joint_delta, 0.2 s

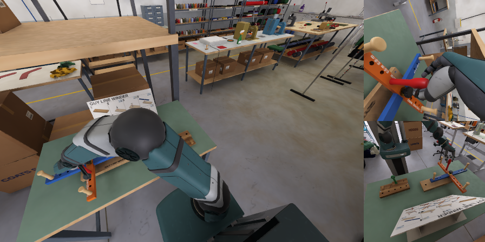R joints -52 27 103 3 -44, 454 490 179, 50 -4 -87, 7 100 0, 22, tips 15 21 124, 16 72 126, 7 44 74. Torso joints 651. Base. Head -25 47. Camera 12 139 753, 62 -30 -73, -43 -90 0

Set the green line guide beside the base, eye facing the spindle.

R495484506511500501t499500500m500500500 B500500500 E501500
